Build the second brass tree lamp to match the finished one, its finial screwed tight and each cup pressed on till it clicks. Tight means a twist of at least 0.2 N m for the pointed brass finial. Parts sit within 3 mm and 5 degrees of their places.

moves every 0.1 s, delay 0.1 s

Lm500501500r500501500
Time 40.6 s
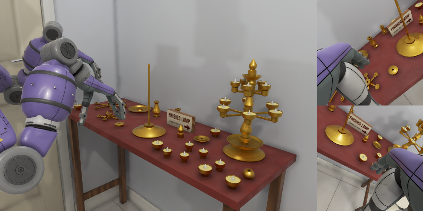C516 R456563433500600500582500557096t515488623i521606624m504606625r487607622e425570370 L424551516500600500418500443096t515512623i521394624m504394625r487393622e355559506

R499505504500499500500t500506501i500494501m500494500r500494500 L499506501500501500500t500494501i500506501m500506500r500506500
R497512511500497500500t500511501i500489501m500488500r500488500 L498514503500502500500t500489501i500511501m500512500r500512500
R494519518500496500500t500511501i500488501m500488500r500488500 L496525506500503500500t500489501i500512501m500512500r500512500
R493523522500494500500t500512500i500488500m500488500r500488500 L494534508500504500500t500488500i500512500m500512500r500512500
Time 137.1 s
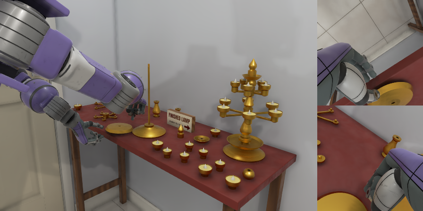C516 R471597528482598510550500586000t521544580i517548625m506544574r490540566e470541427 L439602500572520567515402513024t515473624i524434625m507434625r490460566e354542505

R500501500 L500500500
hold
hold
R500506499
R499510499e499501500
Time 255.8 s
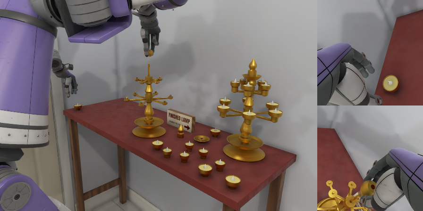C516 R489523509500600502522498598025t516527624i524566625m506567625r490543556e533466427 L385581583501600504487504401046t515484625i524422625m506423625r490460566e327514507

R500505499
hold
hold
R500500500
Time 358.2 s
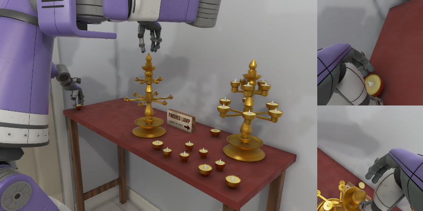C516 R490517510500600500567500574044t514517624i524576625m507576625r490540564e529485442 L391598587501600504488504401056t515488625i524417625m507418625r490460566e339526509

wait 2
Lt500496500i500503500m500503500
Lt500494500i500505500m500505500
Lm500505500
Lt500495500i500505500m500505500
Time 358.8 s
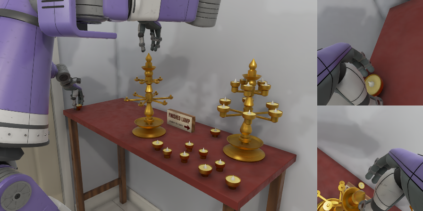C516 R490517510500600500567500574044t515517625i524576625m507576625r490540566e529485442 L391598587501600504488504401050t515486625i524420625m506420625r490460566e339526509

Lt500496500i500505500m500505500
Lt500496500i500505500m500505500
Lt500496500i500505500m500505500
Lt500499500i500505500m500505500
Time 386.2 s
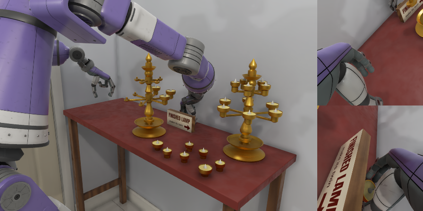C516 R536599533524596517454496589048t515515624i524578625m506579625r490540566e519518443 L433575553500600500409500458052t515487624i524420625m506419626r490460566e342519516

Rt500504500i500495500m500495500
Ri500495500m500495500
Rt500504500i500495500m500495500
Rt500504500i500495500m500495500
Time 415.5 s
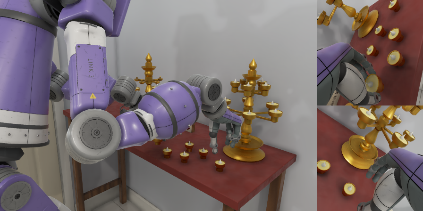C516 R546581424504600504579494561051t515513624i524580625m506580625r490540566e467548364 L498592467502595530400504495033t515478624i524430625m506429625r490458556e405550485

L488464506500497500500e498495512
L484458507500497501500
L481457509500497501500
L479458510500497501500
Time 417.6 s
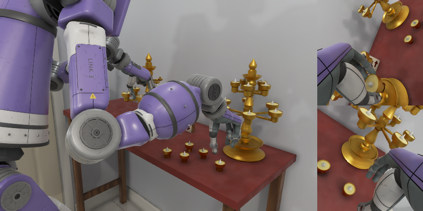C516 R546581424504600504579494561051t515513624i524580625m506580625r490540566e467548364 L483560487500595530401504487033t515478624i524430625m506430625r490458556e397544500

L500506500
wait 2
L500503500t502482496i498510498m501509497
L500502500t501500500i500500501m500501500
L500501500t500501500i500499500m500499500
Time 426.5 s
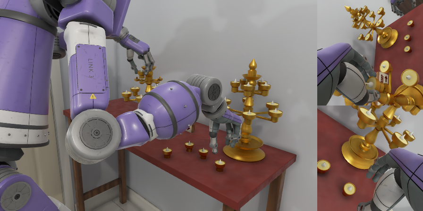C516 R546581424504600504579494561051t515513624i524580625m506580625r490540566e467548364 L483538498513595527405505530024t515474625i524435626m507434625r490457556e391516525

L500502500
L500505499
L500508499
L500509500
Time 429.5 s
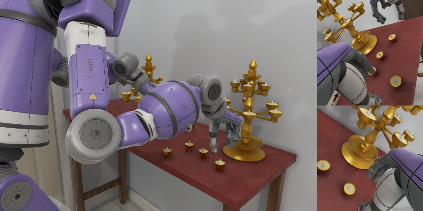C516 R546581424504600504579494561051t515513624i524580625m506580625r490540566e467548364 L500577460504600502400504506043t515482625i524424626m506424625r490460566e409540499

L503511497
hold
hold
hold
L504507496t500502500i500498500m500498500
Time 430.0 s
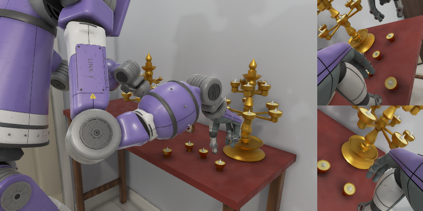C516 R546581424504600504579494561051t515513624i524580625m506580625r490540566e467548364 L502581459505600500400505504043t515482625i524424626m506424625r490460566e409542495

L508516492e507501493
L511522488e512496495
L511524488e513496494
L508524491
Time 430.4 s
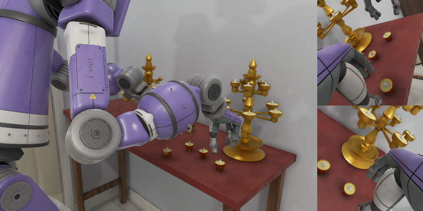C516 R546581424504600504579494561051t515513624i524580625m506580625r490540566e467548364 L505587456505600500400505504046t515484625i524423626m506423625r490460566e412542493

L504523496
L501519498
L500513499
L500506500
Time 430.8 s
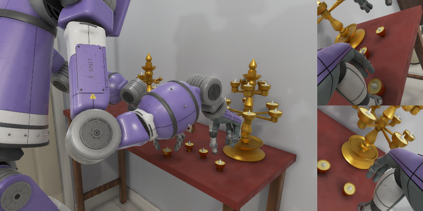C516 R546581424504600504579494561051t515513624i524580625m506580625r490540566e467548364 L507597453505600500400505504046t515484625i524422626m506422625r490460566e414543489

hold
hold
hold
Lt500494500i500505500m500505500
hold
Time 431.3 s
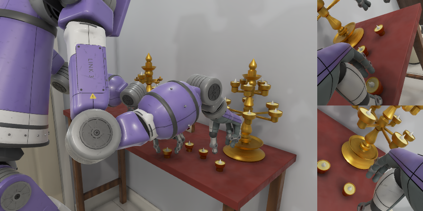C516 R546581424504600504579494561051t515513624i524580625m506580625r490540566e467548364 L507598453505600500400505504046t515484625i524423626m506423625r490460566e414544489

Lt500494500i500506500
Lt500495500i500506500m500505500
Lt500495500i500506500
Lt500495500i500506500m500505500
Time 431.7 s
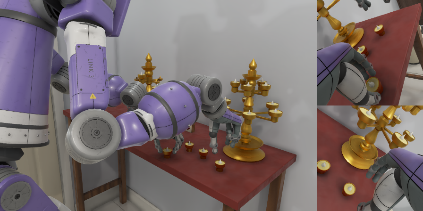C516 R546581424504600504579494561051t515513624i524580625m506580625r490540566e467548364 L507598453505600500400505504032t515477625i524430626m506429625r490460566e414544489

Lt500494500i500506500m500505500
Lt500499499i500501499m500505500
Lt500497499i499502499m500501500
Lt502484496i498508498m500505498r500500499
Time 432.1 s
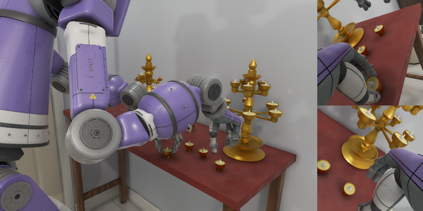C516 R546581424504600504579494561051t515513624i524580625m506580625r490540566e467548364 L507598453505600500400505504027t515475625i524433625m506433626r490460566e414544489

Lt503470490i498514496m500510495r500500497
Lt504468488i498516495m499513494
Lt504468488i498517494m499514494r500500497
Li497518494r500500497
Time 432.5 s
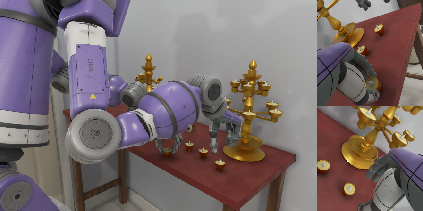C516 R546581424504600504579494561051t515513624i524580625m506580625r490540566e467548364 L507598453505600500400505504023t515472624i524434625m506433625r490460563e414544489

L500498500
L500495500t504467487m500515494r500500497
L500491500t504467486r500500497
L500488500t504466486i498519494
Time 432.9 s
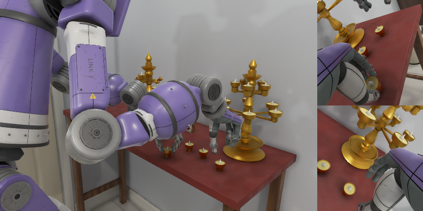C516 R546581424504600504579494561051t515513624i524580625m506580625r490540566e467548364 L507597453505600500400505504023t515472624i524434625m506434625r490460560e414543489

L500489501r500499498
Lm499516493r500499498
hold
L500500500
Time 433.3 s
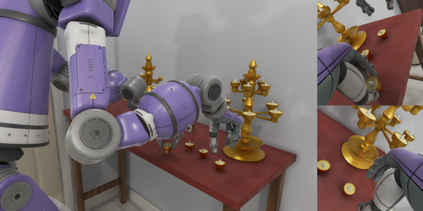C516 R546581424504600504579494561051t515513624i524580625m506580625r490540566e467548364 L507593453505600500400505504023t514472624i525435626m506434625r490459557e414543490

Lt506465485r500499499
L501494502
L503485507500499500500
L505474514500498500500e506487514
L507464520499497500500e511476524
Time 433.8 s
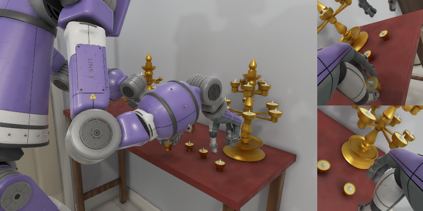C516 R546581424504600504579494561051t515513624i524580625m506580625r490540566e467548364 L507590454505600501400505503023t514472624i525434626m505434625r490458556e414542491

L509459524499496500500e513471526
L511457527500496501500t505466486i495519493r499499500e514465527
L513458528500496501500e515460526
L515459531500496500500e513457524
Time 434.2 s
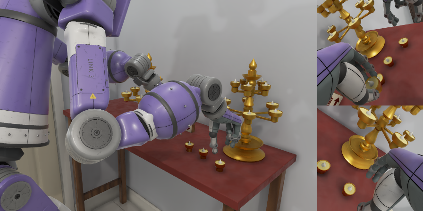C516 R546581424504600504579494561051t515513624i524580625m506580625r490540566e467548364 L511574464505600500400505498023t514472624i525434626m505434625r490458556e419530502

L515463533500496500500e511457521
L516464535500496500500e509460517
L517466536500496500500e508461513
L517469539500496500500e506466509
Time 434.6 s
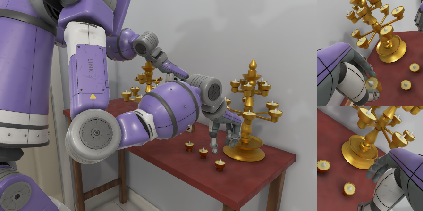C516 R546581424504600504579494561051t515513624i524580625m506580625r490540566e467549364 L518557479505600501400505492023t514472624i523434626m505434625r489457556e424512511

L516472543500496500500e504468508
L513476545500496500500e502471507
L509478547500496499500e499478507
L502481549500495499500
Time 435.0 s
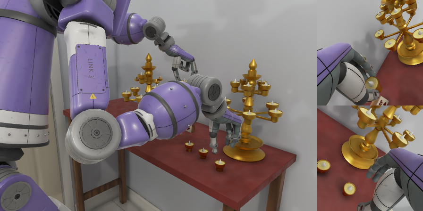C516 R546581424504600504579494561051t515513624i524580625m506580625r490540566e467548364 L524545496504600501401504486023t514472624i523434626m505434625r489457556e426498515

L491486548500495500500
L479488546501496500500
L468492540501496500500
L460493533500496500500
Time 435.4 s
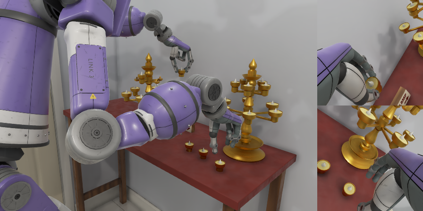C516 R546581424504600504579494561051t515513624i524580625m506580625r490540566e467548364 L521538517505600501402505480023t514472624i523434626m505434625r489457556e420493520

L455495526500496500500
L453495520500496500500
L452495514500496501500
L455496507499496501500
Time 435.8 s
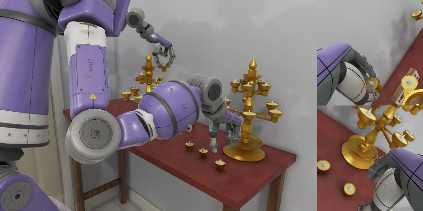C516 R546581424504600504579494561051t515513624i524580625m506580625r490540566e467548364 L502535529506600502404506474023t514472624i523434626m505434625r489457556e401494529

L467499495499497500500
L483502480
L496506475500500501500t504466486i498520493
L501509479
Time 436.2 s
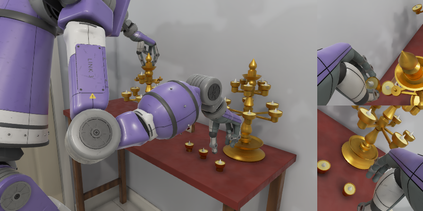C516 R546581424504600504579494561051t515513624i524580625m506580625r490540566e467548364 L488534527506600502405506470023t514472624i523434626m505434625r489457556e388495532

L501507488
hold
L500501499
hold
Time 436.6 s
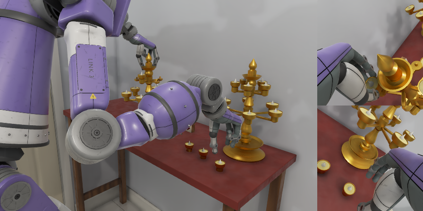C516 R546581424504600504579494561051t515513624i524580625m506580625r490540566e467548364 L488537521505600502405505470023t514472624i524434626m505434625r489457556e389497532

hold
L500501500e500497501
L500503500
L500506500
L500508500
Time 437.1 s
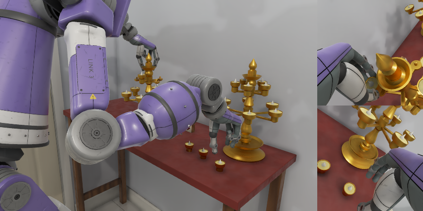C516 R546581424504600504579494561051t515513624i524580625m506580625r490540566e467549364 L488538521505600502405505470023t514472624i524434626m505434625r489457556e389496532

L500509500
L500509500
L500506500
L500505500
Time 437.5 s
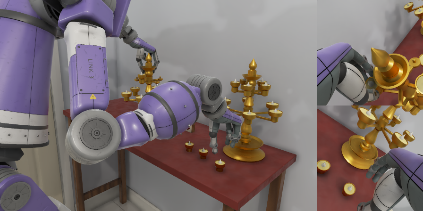C516 R546581424504600504579494561051t515513624i524580625m506580625r490540566e467549364 L488541521505600502405506470023t514472624i524434626m505434625r489457556e389498531

hold
hold
R501508506t500503500i499499500m500499500 L500504500t501482495i499510497m501508497
R502516512t500514499i499494500m500493499r500500499 L500502500t500501500i500501500m500501500
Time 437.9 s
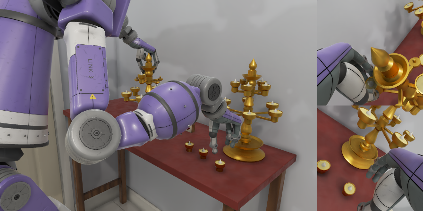C516 R546581424504600504579494561051t515513624i524580625m506580625r490540566e467549364 L488541521505600502405506470023t514472624i524434626m505434625r489457556e389498531

R503522516t500504500i500498500m500498500r500500501e499509516 L500501500i500499500m500499500
R503524516t500514498i500492499m500492498r500500498e499509517 L500499500t500501500i499498500m499498500
R501524513t499494500i500501500m500502500r500500501e498507514 L500490500t500501500i500498500m500498500
R500523507 L499481503t500502500i500497500m500497500
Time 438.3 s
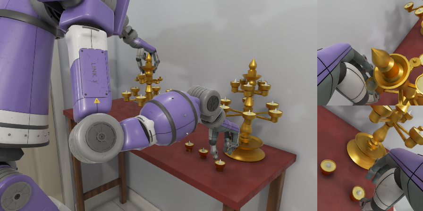C516 R547591431504600504579495561034t515524623i524574625m506574624r490540565e467552369 L488540521505600502405505470028t514475625i524432626m504432625r489457556e389498531

R500518502t500491501i500504501m500504501 L498479516t501509499i500493499m501492500r500502504
R500514500 L493483529t501508500i500493500r500501505
R500507501 L481484532499498501500t501505500i500495500m501496500r501501505
L469483528499497501500r501501506
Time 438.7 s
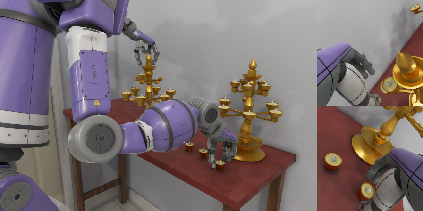C516 R547598432504600504579494561046t515516624i523577626m506577625r490540566e466553372 L486532530505600502405505469042t515482624i524425625m505424625r489458560e387494532

L460483521500497501500e463488503
L457484515500496502500m501500500r500501504e461487501
L455484514499496502500
L456484514499496502500
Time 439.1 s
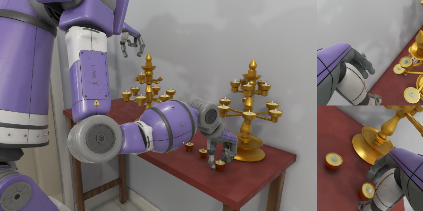C516 R547598432504600504579494561047t515516624i523577626m506578625r490540566e466553372 L469525538503600501407503464043t515482624i524424626m506425625r490460565e372489534

L459486513499496502500
L465487510499497502500
L474490508499498502500
L483494506500498501500
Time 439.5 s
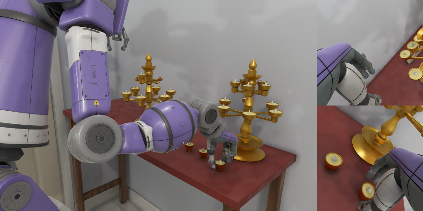C516 R547598432504600504579494561047t515516624i523577626m506578625r490540566e466553372 L452519543501600500409501459043t515482624i524424626m507425625r490460566e357486531

L492497503
L497499501
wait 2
Rt500506500i500495500m500495500
hold
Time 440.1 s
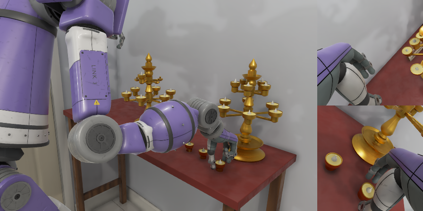C516 R547598432504600504579494561047t515516624i523577626m506578625r490540566e466553372 L448518544500600501409500458043t515482624i524424626m507425625r490460566e353485530

Ri500494500
Rt500504500i500494500m500495500
Rt500503500i500494500
Rt500503500i500494500m500496500
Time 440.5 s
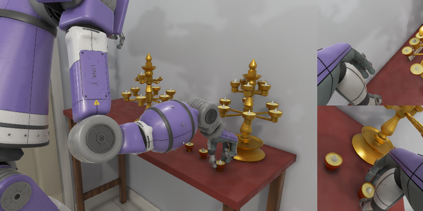C516 R547598432504600504579494561035t515522624i523571626m506572625r490540566e466553372 L449518544500600500409500458043t515482624i524424626m507425625r490460566e353485530

Rt500504500i500494500m500495500
Ri500494500
Rt500499500i500499499m500495500
Rt500506498i499495498m500498499
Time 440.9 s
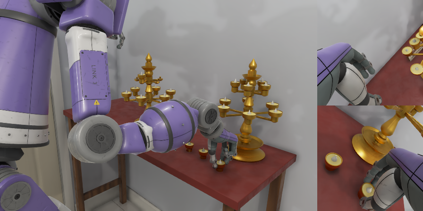C516 R547598432504600504579494561027t515524625i524565626m506567625r490540566e466553372 L449518544500600500409500458043t515482624i524424626m507425625r490460566e353485530

Rt502521495i499489497m500493497r500500497
Rt503534488i498484495m499488494
Rt504536487i497482494m499485494r500500497
Rt504535486i497480493m499484493r500500497
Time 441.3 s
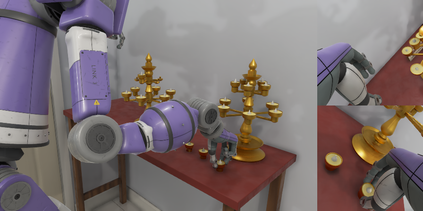C516 R547598432504600504579494561024t515526624i524564626m506565625r490540564e466553372 L449518544500600500409500458043t515482624i524424626m507425625r490460566e353485530

R500498500r500500497
R500495500i497480493r500500497
R500491500r500500497
R500488500
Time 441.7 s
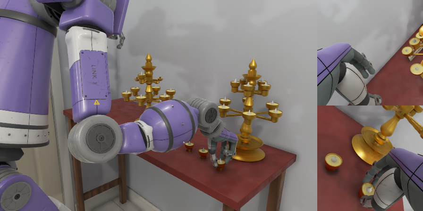C516 R547597432504600504579494561023t515526624i525563626m506565625r490540561e466553372 L449518544500600500409500458043t515482624i524424626m507425625r490460566e353485530

R500489500r500501497
R500494499
hold
R500500500r500501499
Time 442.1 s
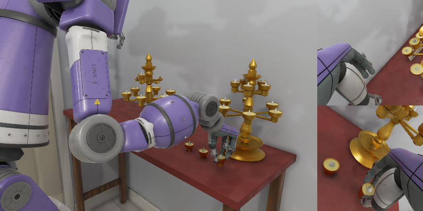C516 R547593432504600504579494561023t515527624i525564626m506565625r490541557e467553371 L449518544500600500409500458043t515482624i524424626m507425625r490460566e353485530

hold
R495497502500498500500
R487491505500495500500r500501499
R477484509500492500500
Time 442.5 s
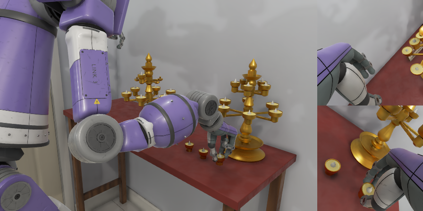C516 R546592432504600504578494562023t515527624i525564626m506565625r490542556e466553371 L449518544500600500409500458043t515482624i524424626m507425625r490460566e353485530

R470477515500488500500
R467472521500486500500
R469469526500486500500
R472469531500485501500e516501505
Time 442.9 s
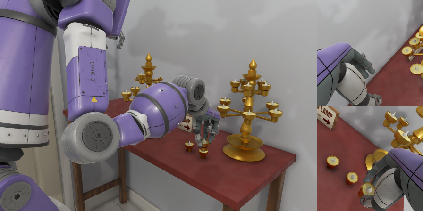C516 R533582439504600504566494575023t515527624i525564626m506565625r490543555e465550367 L448518544500600500409500458043t515482624i524424626m507425625r490460566e353485530

R477468535500485501500
R482468537500485501500
R485469539500485501500
R488469541500485500500
